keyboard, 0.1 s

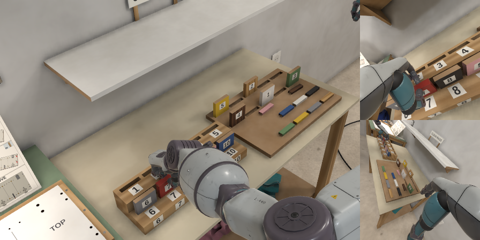R 740 743 1473, 0 100 0, -99 0 13, 119, tips 21 -14 152, 30 130 154, 6 130 155. L -111 973 852, -3 100 2, 71 3 -70, 5, tips 24 -39 133, 27 -74 135, 8 -55 79. Base. Camera 1824, -4 64 77, 100 7 0

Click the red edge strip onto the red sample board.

L> x5
